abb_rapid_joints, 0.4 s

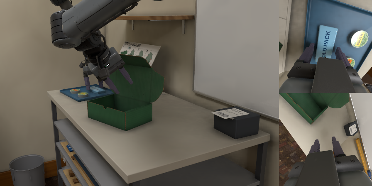R joints 6 60 -112 131 78 -35 -36, 175 -226 208, 64 11 -76, 73 -39 56, 44. L joints 56 40 -122 42 -28 26 21, 447 461 30, 0 -20 -98, -100 -2 0, 74. Torso joints 707. Base. Camera -342 -995 422, 59 77 -25, 79 -61 -1
T_ROB_R: MoveAbsJ [6.1,60.2,-112.0,131.0,77.7,-35.1,-36.2], vmax, fine, tool0;
T_ROB_R: g_MoveTo 43.5;
T_ROB_L: MoveAbsJ [56.0,39.9,-121.6,41.6,-28.5,26.3,21.0], vmax, fine, tool0;
T_ROB_L: g_MoveTo 74.1;
Set_torso [707.1];
Set_base [0.0,0.0,0.0];

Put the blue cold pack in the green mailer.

T_ROB_R: MoveAbsJ [6.1,60.2,-112.0,131.0,77.7,-35.1,-36.1], vmax, fine, tool0;
T_ROB_L: MoveAbsJ [54.6,38.1,-121.4,38.6,-27.8,27.2,21.6], vmax, fine, tool0;
